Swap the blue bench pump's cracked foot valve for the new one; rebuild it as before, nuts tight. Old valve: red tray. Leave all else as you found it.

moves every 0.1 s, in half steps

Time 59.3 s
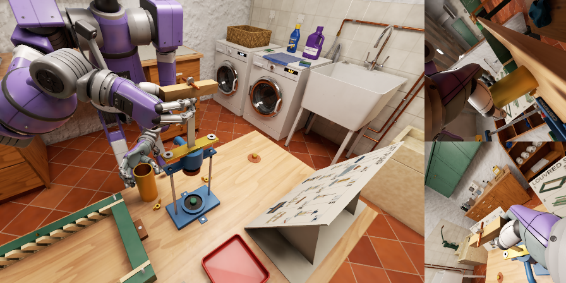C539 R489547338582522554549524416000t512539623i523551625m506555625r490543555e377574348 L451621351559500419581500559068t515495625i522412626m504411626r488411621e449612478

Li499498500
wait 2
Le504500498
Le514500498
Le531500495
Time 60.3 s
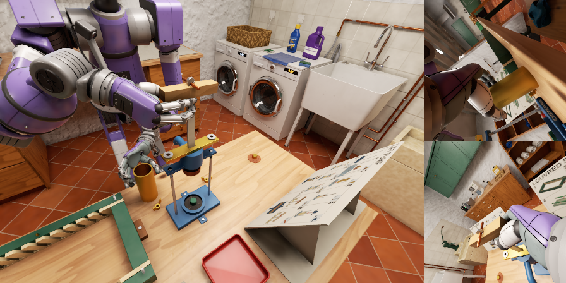C539 R489547338582522554549524416000t512539623i523551625m506555625r490543555e377574348 L450621352559500419581500559070t515496625i521410626m504411626r488410621e459612477

L469496540e494498533
L470496542e486498537
L472496539e486496534
L477496533e489496526
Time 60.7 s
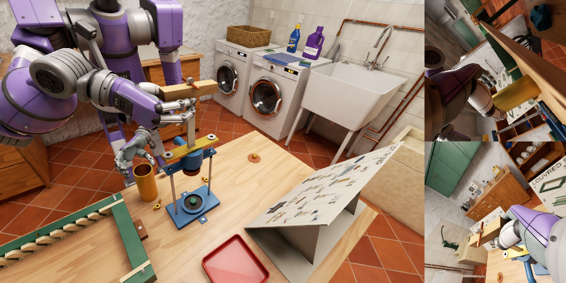C539 R489547338581522554549524416000t511539623i523551625m506555625r490543555e377574348 L445621359559500419581500559070t515496625i521410626m504411626r488410621e457611484

L484496518e494498515
hold
L499500502
hold
